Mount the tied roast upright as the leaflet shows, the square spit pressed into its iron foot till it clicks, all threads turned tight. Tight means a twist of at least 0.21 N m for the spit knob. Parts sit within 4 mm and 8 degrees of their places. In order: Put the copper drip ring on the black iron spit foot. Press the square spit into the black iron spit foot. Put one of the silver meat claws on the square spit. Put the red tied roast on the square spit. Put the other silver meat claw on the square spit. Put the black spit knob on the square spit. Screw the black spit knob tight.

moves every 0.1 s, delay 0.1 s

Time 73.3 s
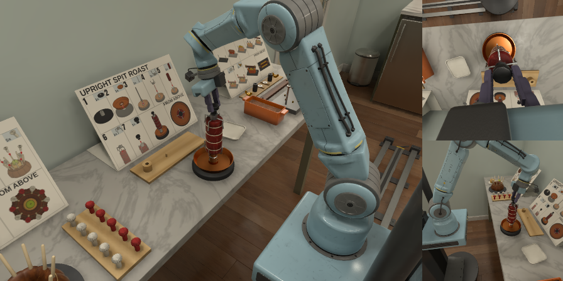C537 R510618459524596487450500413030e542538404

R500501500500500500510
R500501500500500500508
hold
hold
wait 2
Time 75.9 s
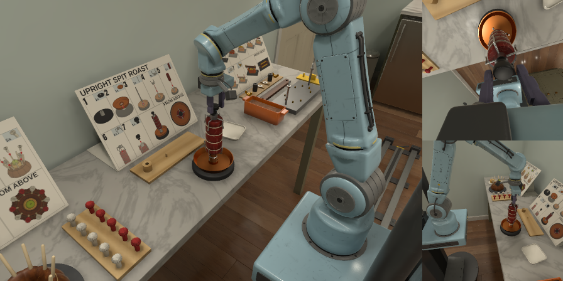C537 R506619452500600500561500579038e562530405

R509500500500451500500
R508500502500450501500
R507500503500451501500
R507500505500450500500
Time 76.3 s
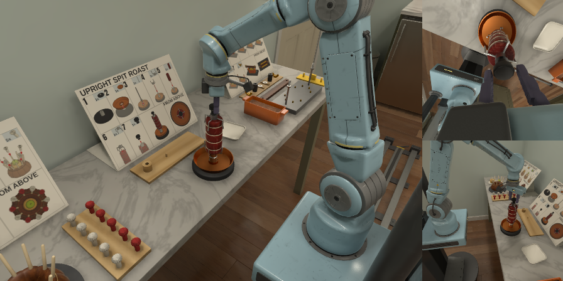C537 R509619451500600500491500600038e566530405

R506500506500451500500e508501508
R505500506500451500500
R504500507500451500500
R502500508500450500500
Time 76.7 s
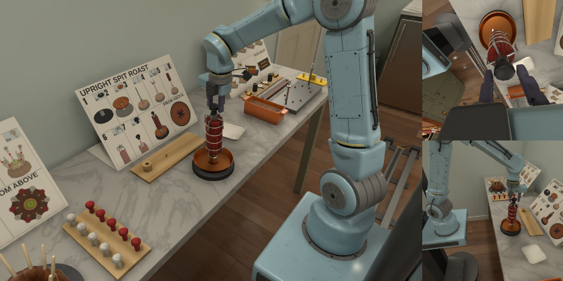C537 R512619454500600500425500567038e569530408

R500500508500450501500
R499500509500449501500
R498500507500453500500
R497500502500463500500
